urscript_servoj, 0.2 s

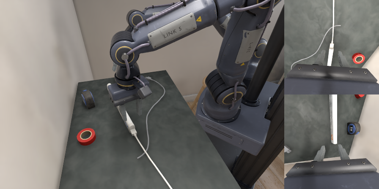R joints -52 69 -3 39 -3 64 74, 487 324 109, 18 39 -90, 36 83 43, 44. L joints 46 -4 -2 101 -14 68 -69, 252 505 104, 1 0 -100, 41 91 0, 42. Torso joints 390. Camera -30 775 488, 51 -59 -62, -78 -63 -4
servoj([-0.9074, 1.1983, -0.0607, 0.6777, -0.0501, 1.1094, 1.2839]) # right
rq_move(154) # right
servoj([0.8083, -0.0746, -0.0323, 1.7700, -0.2452, 1.1861, -1.2006]) # left
rq_move(157) # left
set_torso([0.390])

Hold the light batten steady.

servoj([-0.9115, 1.2321, -0.0673, 0.6833, -0.0432, 1.0068, 1.3284]) # right
servoj([0.8123, -0.0495, -0.0435, 1.7894, -0.2549, 1.1420, -1.2358]) # left
